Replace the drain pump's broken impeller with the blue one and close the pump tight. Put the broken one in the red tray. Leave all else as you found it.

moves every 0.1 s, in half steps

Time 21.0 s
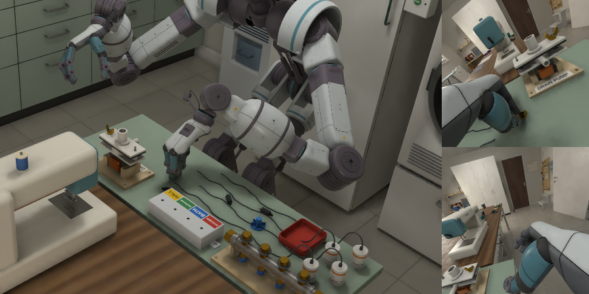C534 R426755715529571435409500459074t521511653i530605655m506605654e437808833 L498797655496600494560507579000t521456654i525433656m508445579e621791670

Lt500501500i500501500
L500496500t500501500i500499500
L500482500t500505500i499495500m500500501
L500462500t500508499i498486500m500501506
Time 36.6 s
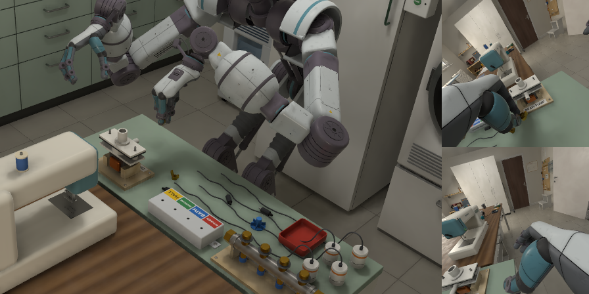C534 R426755715529570435409500459074t521511653i530605655m506605654e438808833 L489766677495600494561508579000t521455653i525436655m509446581e601759655

L582572488m500499498
L547598494
L519608497t503487496m500498498e555538519
L502600499
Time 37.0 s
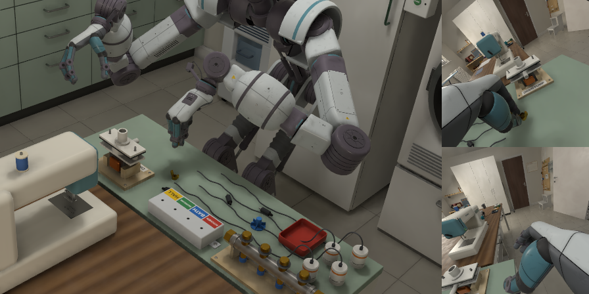C534 R426755715529570435409500459074t521511653i530605655m506605654e438808833 L498786676496600495561507579000t521455653i525436655m509444579e619766658

L500580500
L500554500
L501534502
L500514500
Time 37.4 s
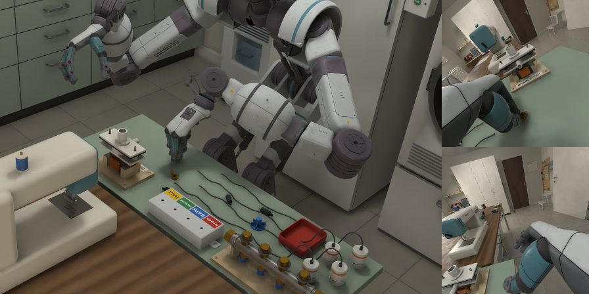C534 R426755715529571435409500459074t521511653i530605655m506605654e438808833 L498796676496600495561507579000t521455653i525436655m509444578e622771661

hold
L500500500
hold
Lt502490497i501508497
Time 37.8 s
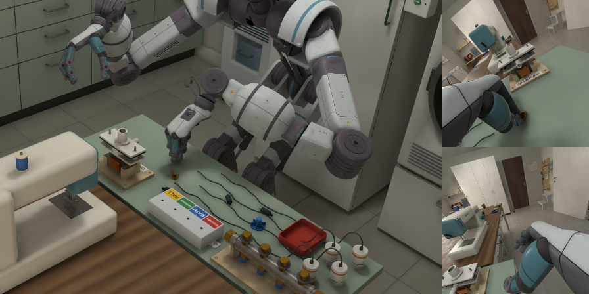C534 R426755715529571435409500459074t521511653i530605655m506605654e438808833 L498797676496600495561507579000t521455653i525436655m509444578e622771661

R500500500500498500500 Lt501497499i501503499
L500500500500498500500t500501500i501500500
Li500501500
R502500499 L500500500500502500500t500501500i499500500
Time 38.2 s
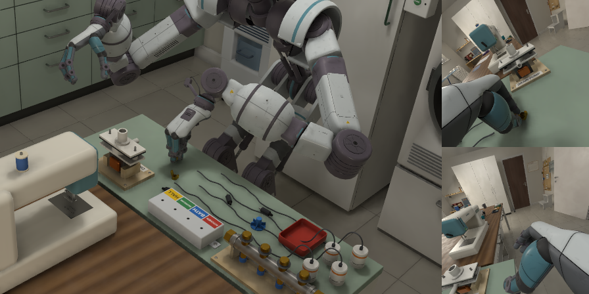C534 R426755715529571435409500459074t521511653i530605655m506605654e438808833 L498797676496600495560507580000t521457653i525434656m509444578e622772661

R507498489505498503500 Lt500501500i499500500
R513496476509496508500 L500498500t501503500i500497500
R522490458516490513500 L500484500t501506500i499489501m500501504
R530490443521486516500 L499466498t500509500i498486500m500502509
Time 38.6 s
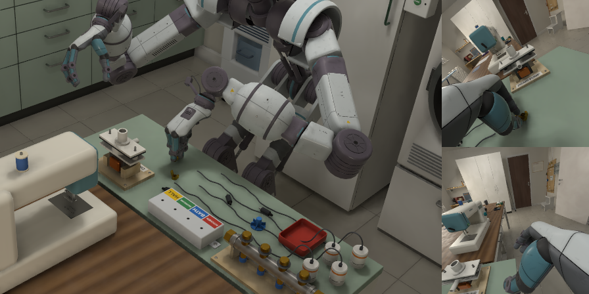C534 R429754709527577443411498454074t521511653i530605655m506605654e435804828 L498795676496600495561507579003t521461654i525431656m509445580e622771661

R536486435525482520500 L500440494t500509499i498485499m500502509e488470486
R538486431527482522500 L502424487501500502500t500505500i499492498m500501509e490462485
R540484429527482522500 L508418472508504506500t500501500m500500506e518460490
R541484428527482522500 L512426456516506513500t500498500m500500503e548466498
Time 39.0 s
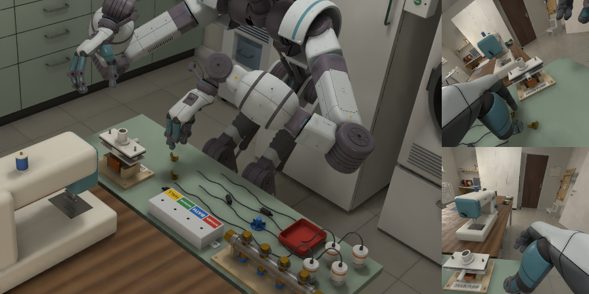C534 R436752696521590462418495442074t521511653i530605655m506605654e429790811 L498780672493600498562506578014t521467653i523420655m509446591e622765658

R541486428527482522500 L516440439523508520500t500497500m500499502e576470506
R541488428527480522500 L519452426525510523500
R540490429525480520500 L519458421526512525500
R541490431524482522500 L518460419526512525500t500499500
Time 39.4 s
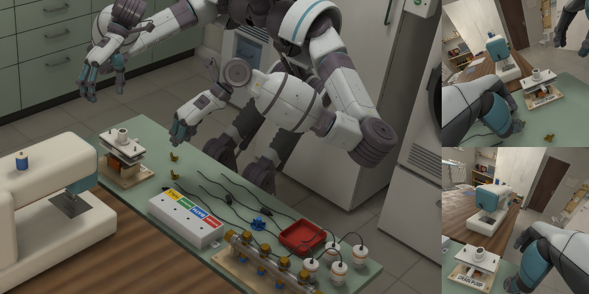C534 R444750682510598483428495431074t521511653i530605655m506605654e429776794 L501770659479596516567502574012t521465653i523420655m509445592e637759660

R539498432524482522500 L518460419526510525500
R539506432524482522500 L521462419526510525500
R539524432517488514500 L519464421526508525500
R539536432508494506500e520474459 L517468430524508522500
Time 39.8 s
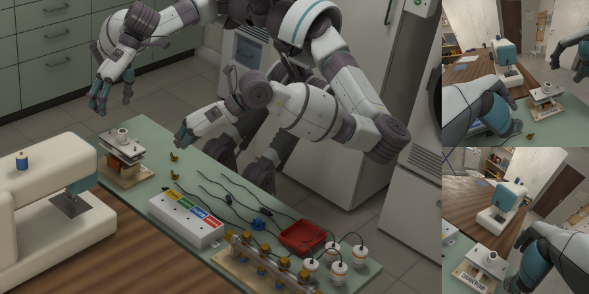C534 R452753668499600498436498423074t521511653i530605655m506605654e434766779 L504761644466587536572500569012t521465653i523420655m509445592e646757663

R531540447e504476483 L511476448517506517500
R517528467e498484494 L506484466510504512500
R507518486 L501492486
hold
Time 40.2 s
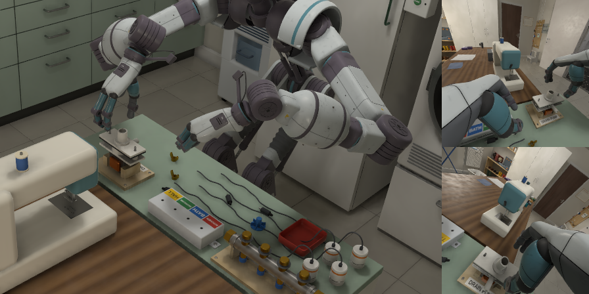C534 R455759662498600498436498423074t521511653i530605655m506605654e435763776 L505758638461582542574500567012t521465653i523420655m509445592e648758664

hold
L500500500
R500502500
R502516499
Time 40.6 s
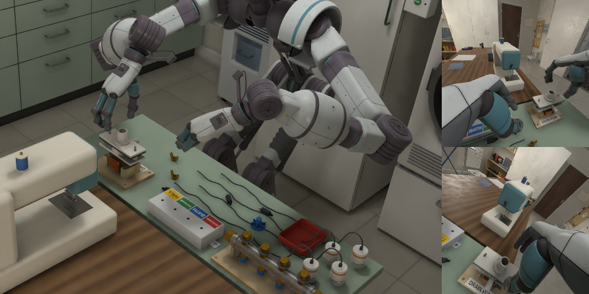C534 R455759662499600498436497423074t521511653i530605655m506605654e435763776 L505758638461582542574500568012t521465653i523420655m509445592e648758664

R503532500
R504546499
R504552499
R502552499
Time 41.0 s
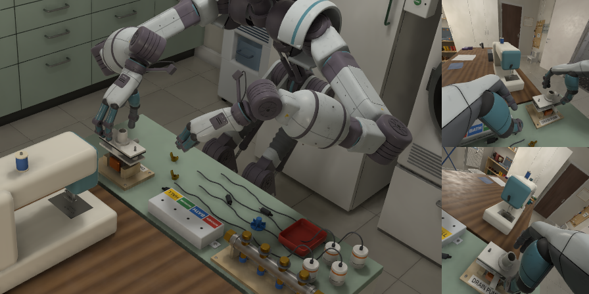C534 R456767662499600498436497423074t521511653i530605655m506605654e435768777 L505758638461582542574500568012t521465653i523420655m509445592e648758664

R500546500
R500538500
R500532500e499512511
R500518500
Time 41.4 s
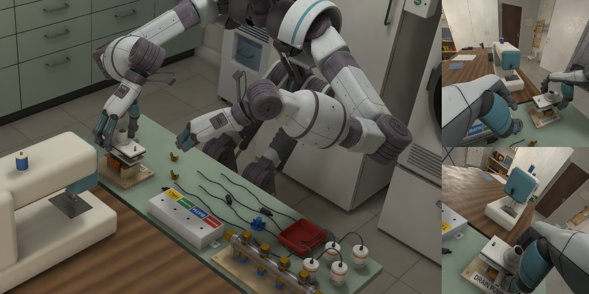C534 R456776662499600498436498423074t521511653i530605655m506605654e436773780 L505758638461582542574500568012t521465653i523420655m509445592e648758664

R500506500
hold
hold
R500500500500498500500t500502500i500499500m500498500
Rt500505500i500496500m500495500
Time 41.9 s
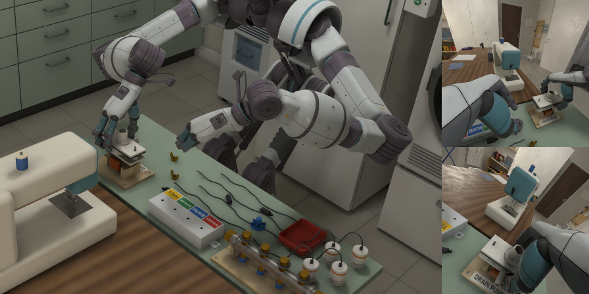C534 R456776662499600498437497423072t521512653i530605655m506604655e436773780 L505758638461582542574500568012t521465653i523420655m509445592e648758664

hold
R502500499500502500500t500505500i500496500m500495500
Rt500504500i500496500m500495500
Rt500504500i500495500m500495500
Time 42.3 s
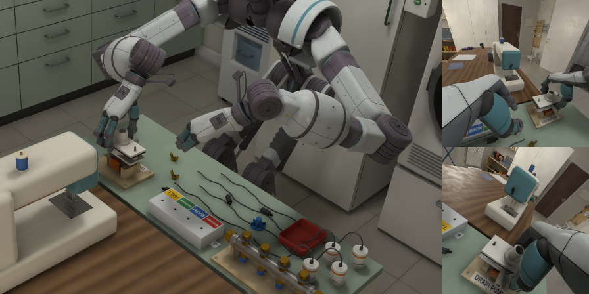C534 R456776662499600498436497423062t522517653i530600655m506599655e436773780 L505758638461582542574500568012t521465653i523420655m509445592e648758664

Rt500504500i500495500m500495500
Rt500504500i500495500m500495500 L500500500
Rt500504500i500499500m500499500
Rt500507499i500495499m500498499
Rt501516497i500490498m500495498
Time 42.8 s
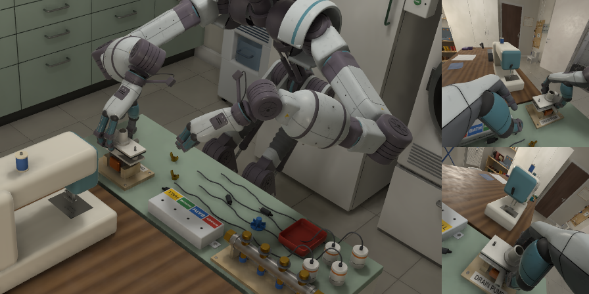C534 R456776662499600498436497423054t522521653i530596655m506595654e436773780 L505758638461582542574500568012t521465653i523420655m509445592e648758664

R500498500t501523496i500485497m500492498
R500488500
R500478500t502523495i500484497m500490498
R501470502m500491498
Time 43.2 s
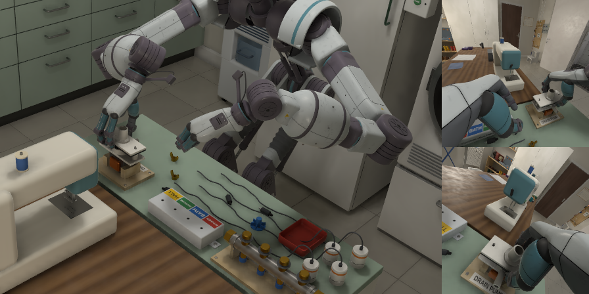C534 R456773662499600498436497423052t522522653i530595654m506594654e436772780 L505758638461582542574500568012t521465653i523420655m509445592e648758664

R500468503t502523496
R498462504
R492458509
R470468536
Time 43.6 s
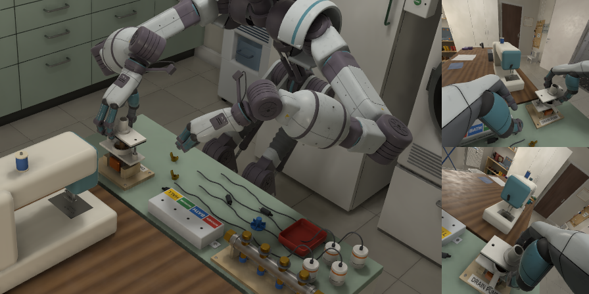C534 R455766663498600498436497423052t522521653i530594654m506593654e435768778 L505758638461582542574500568012t521465653i523420655m509445592e648758664

R445482565e460500561 L497500503
R429496587e449508585 L481502508496500495500
R423498592e452510591 L460504518492500491500
R426502589e459512590 L432506532484500485500
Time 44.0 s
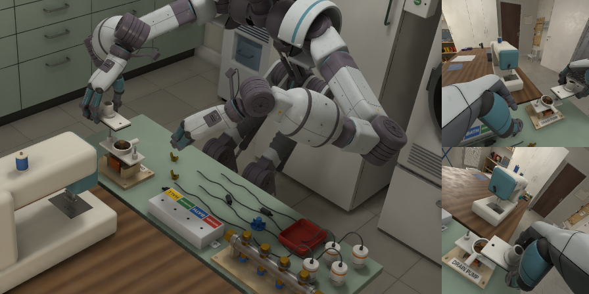C534 R441765680498600497436497423052t522521653i530594654m506593654e426770793 L500759640465585539574500568012t521465653i523420655m509445592e644759662

R433500581e466508584 L410508540479500481500
R450500561e475504566 L393510547475500477500
R465500543 L388510551474500475500
R483498520 L391510548474500475500
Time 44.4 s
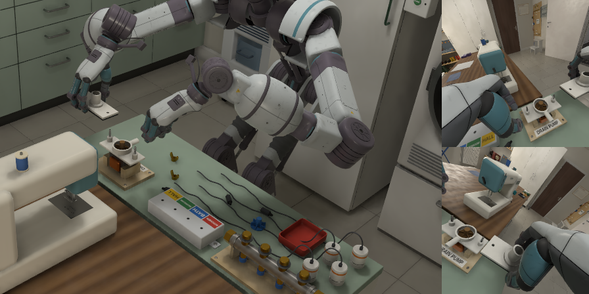C534 R432765692499600498436497423052t522521653i530594654m506593654e421771807 L479761649479595524574499567012t521464653i523420655m509445592e619759656

L403510543476500478500e371482487
L424508534481500484500e401480492
L449504523485500489500
L476502512
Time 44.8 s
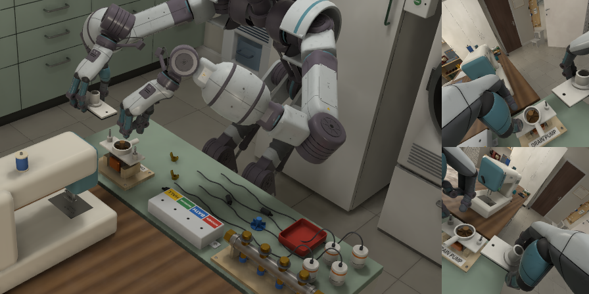C534 R432765692499600498436498423052t522521653i530594654m506593654e421771808 L465763655490599512574500567012t521464653i523420655m509445592e598756655

L493500504
hold
Rt500524496
L498502501t500498500i500502500
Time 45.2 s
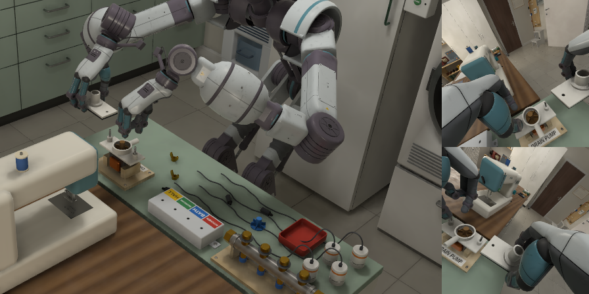C534 R432765692499600498436497423052t522521653i530594654m506593654e421771808 L465763655490599512574500567012t521464653i523420655m509445592e596756655

L492512506t500497499i500503499
L483524511t501490497i502510497m500500498
R500500500 L475536516t500499500i500501500m500500501
L470544520t501494499i501506499m500500499
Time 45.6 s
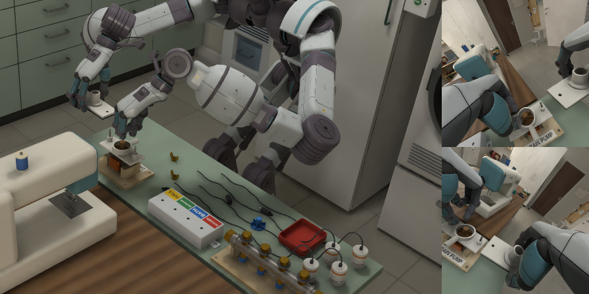C534 R432765692499600498436497423052t521521653i530594654m506594654e421771808 L461768657490599512574500567003t522459652i524425654m509445592e594758655

L475542516t501488497i502512497m500500496
L487532509t500503501i500497501m500500501
L495524504t499507502
L500524503i498488503
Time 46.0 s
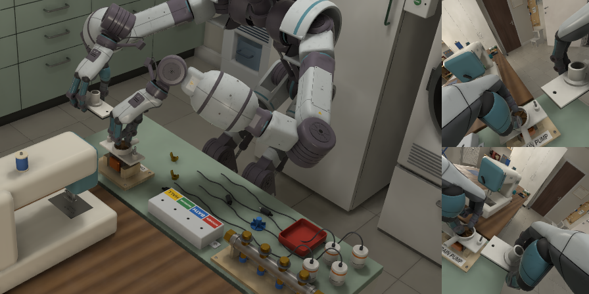C534 R432765692499600498436497423052t521521653i530594654m506594654e421771808 L459775659489599511574500567005t522460653i524424655m509446593e592762657

Li498493502
L500506500i499497501
L501504502t500504501i499498501
Rt502524496i499485498
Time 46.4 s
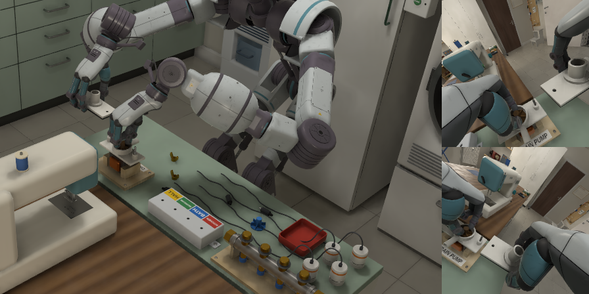C534 R432765692499600498436497423052t521521653i530594654m506594654e421771808 L459776659489599511574500567004t521458652i523422655m509445593e592763657

Lt500502501i500502500
Lt500498501i501506500
L500504500500498500500t500502501i501507500
Lt500501500i500503499
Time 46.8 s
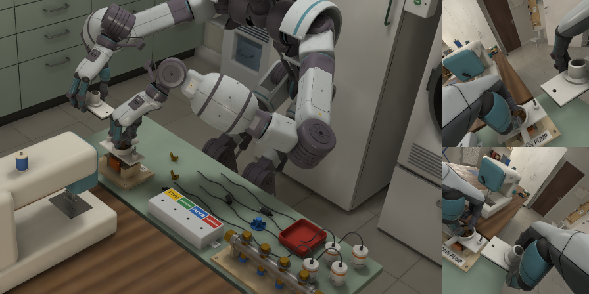C534 R432765692499600498436497423052t521521653i529594655m506593654e421771808 L459776659489599511573500568002t521458653i524425656m509445593e592763657

L501502502500500500500t501492497i502510496m500500498
Lt502482494i503518493m500501496
Lt502477492i504524491
Lm500500496
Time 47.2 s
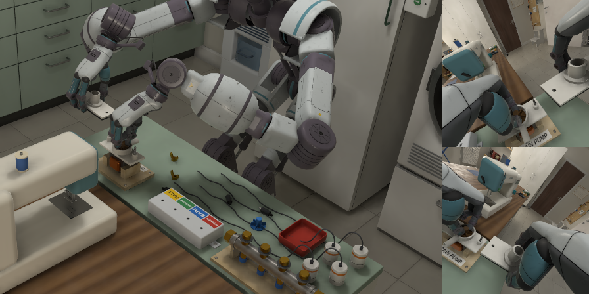C534 R432765692499600498436498423052t521521653i529594655m506593654e421771808 L459776659489599511574500568000t521456652i524426655m509446590e592763657

Lt503479492m500500496
L500494500i504524490m500500496
L500488500m500500496
L500482500
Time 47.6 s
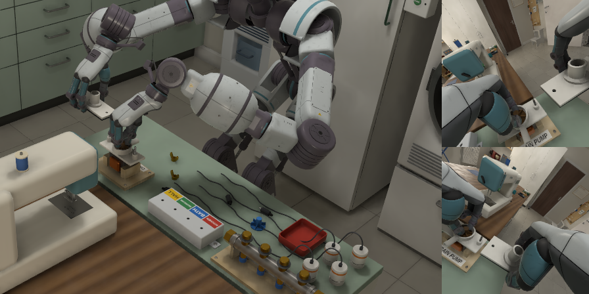C534 R432765692499600498436498423052t521521653i529594655m506593654e421771808 L459776659489599512574500568000t521456652i524426655m509446585e592763657

L501476502500502500500i504524491m500500496
L501472502
L501470502500500500500t503478492m500500496e496480495
L500460500
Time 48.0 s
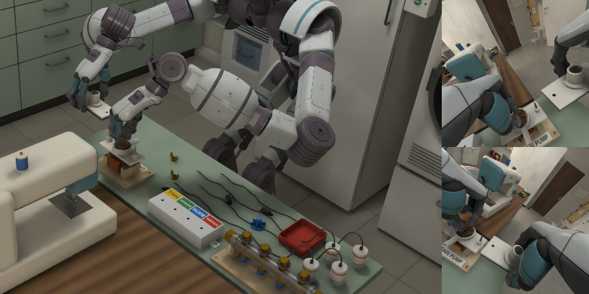C534 R432765692499600498436497423052t521521653i529594655m506593654e421771808 L459771659489599512574500567000t521456652i524427655m509446580e591760656

Rt503524495 L502462499m500499498
L500478500
L500498500
L500506500
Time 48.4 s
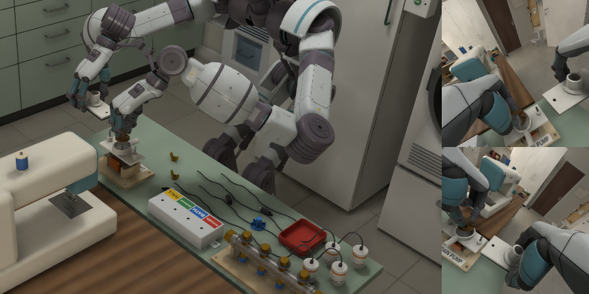C534 R432765692499600498436498423052t522522653i529594655m506593654e421771808 L459767659490599512574500567000t521456652i524427655m509445579e590758656

hold
hold
hold
L516494500t503481494i504521492m500499500
L537488497t503482494i503520492
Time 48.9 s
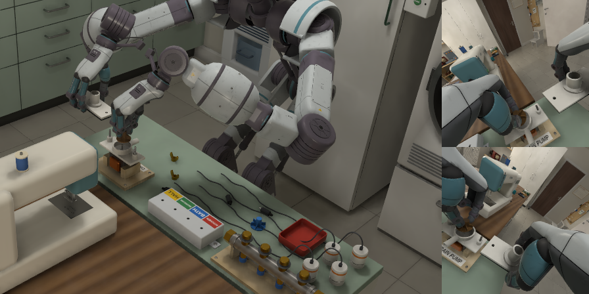C534 R432765692499600498436498423052t522522653i529594655m506593654e421771808 L460767659490599512574500567000t521456652i524427655m509445579e591758656

L563486488500498500500t503484495i503519493
L584490478500496500500i503518494
L596500465500494500500t503484495i503517494e598492498
L600510457500492500500i503516494e608492503
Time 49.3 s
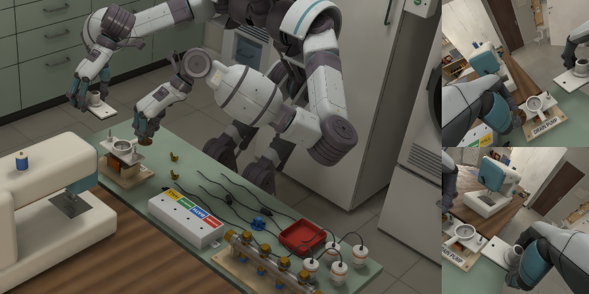C534 R432765692499600498436497423052t522522653i529594655m506593654e421771808 L478765654489599510572501570001t522457653i524427655m509444579e606757655

L600514451503490500500t502485495e609492507
L600516454503490500500
L599516453502490499500
L599514453500490500500i502516495
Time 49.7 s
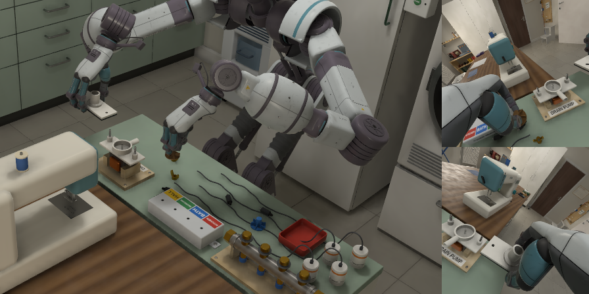C534 R432765692499600498436497423052t522522653i529594655m506593654e421771808 L498769644488599511566500575001t522457652i524427655m509444579e629756657

Rt501524495m501492499 L600514451500490500500
L602514453500490500500e604468530
L600516454502490499500
L599514453502490499500
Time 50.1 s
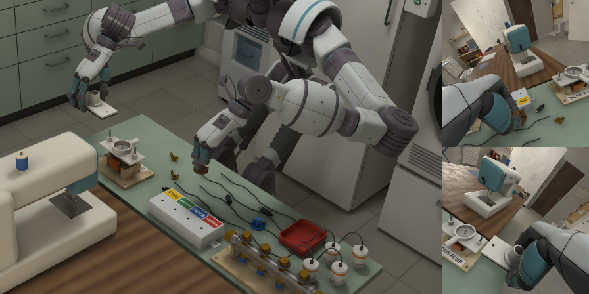C534 R432765692499600498436497423052t522522653i529594655m506594655e421771808 L519772634487599510561500579001t522457652i524426655m509444579e650750663

L599516453502490499500
L600514451500490500500
L602514453500490500500
L602514453500490500500
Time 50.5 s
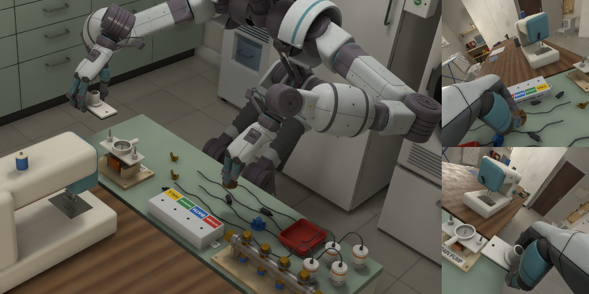C534 R432765692499600498436498423052t522522653i529594655m506594655e421771808 L537774625486599509556500583001t522457652i524426655m509444579e669742672

L600516454500490500500
L599516453500490500500
L599514453500490500500
L599514453500490500500
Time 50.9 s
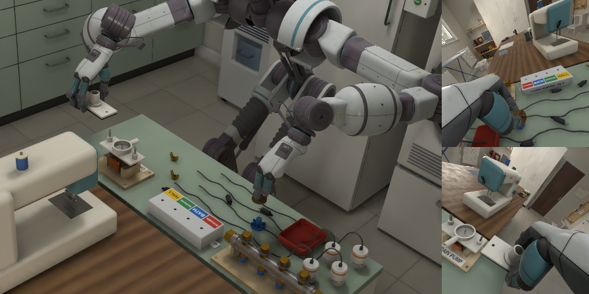C534 R432765692499600498436497423052t522522653i529594655m506594655e421771808 L557778615486599509550500587001t522457652i524426655m509444579e683730682

L599516453500488500500
L597520454500490500500e539448543
L593524455498492501500e534460540
L584526460e524468532
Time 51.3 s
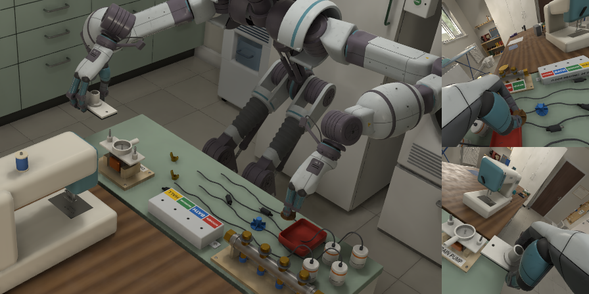C534 R432765692499600498436497423052t522522653i529594655m506594655e421771808 L579783604484599507543500590001t522457652i524426655m509444579e692719691

L563524470
L543518479
L518510490
L507502496
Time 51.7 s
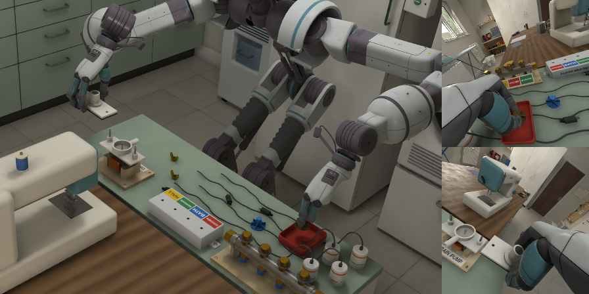C534 R432765692499600498436497423052t522522653i529594655m506594655e421771808 L586786600484598507543500590001t522457652i524426655m509444579e694715694

L500500500
hold
L500502500
L500510500
L500522500
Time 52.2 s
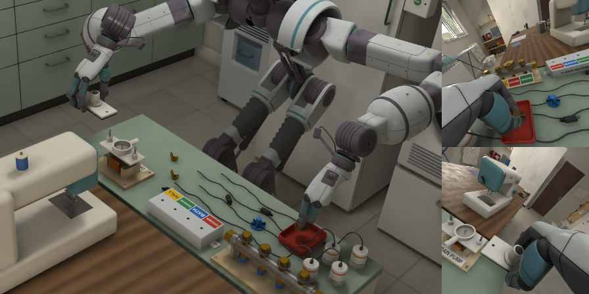C534 R432765692499600498436497423052t522522653i529594655m506594655e421771808 L587787600484599507543500590001t522457652i524426655m509444579e694716694

L500530500
L500534500
L500530500
L498526501
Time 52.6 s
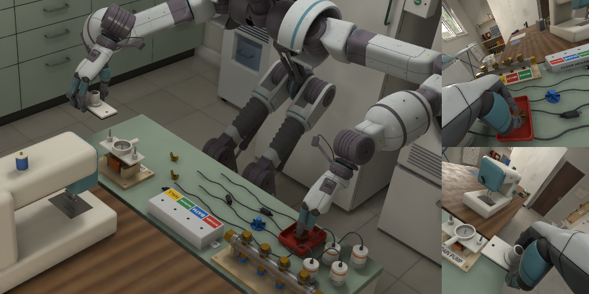C534 R432765692499600498436497423052t522522653i529594655m506594655e421771808 L587793600484599507543500590001t522457652i524426655m509444579e694716693

L498514501
hold
hold
Lt502489497i502512496
L500500500500498500500t501496499i501504499
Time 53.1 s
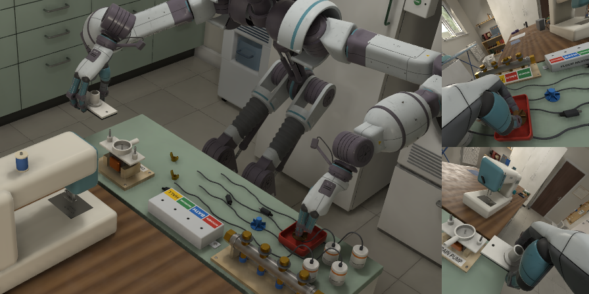C534 R432765692499600498436497423052t522522653i529594655m506594655e421771808 L586795601484599507543500590001t522457653i524426655m509444579e693717693

Lt500501500i500499500
L500500500500500500500
L500500500500502500500t500501500
L502498499i500499500
